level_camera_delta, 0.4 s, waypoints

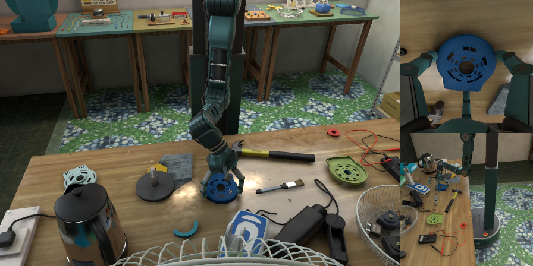R 68 745 722, 0 100 0, -93 0 37, 122, tips 0 -69 153, 60 35 153, -60 35 153. Base. Camera 766, 0 59 81, 100 0 0

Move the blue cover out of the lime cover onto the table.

R501495500500500500504t500498500i501501500m499501500 B500500500
